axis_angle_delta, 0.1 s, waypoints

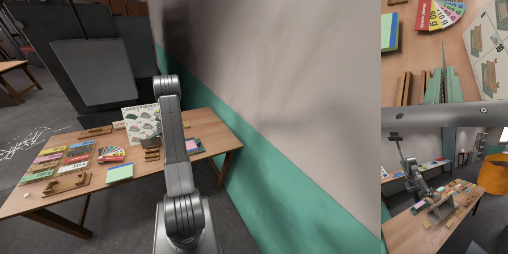R 597 209 120, -8 81 -58, 99 11 1, 6. Base. Camera -83 -8 763, 76 -7 -64, -10 -100 0

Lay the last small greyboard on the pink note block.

position: 0.0 -0.1 -0.1; rotation: 0.82 0.57 -0.03 0.7; gripper: 0.0
base: 0.0 0.0 0.0
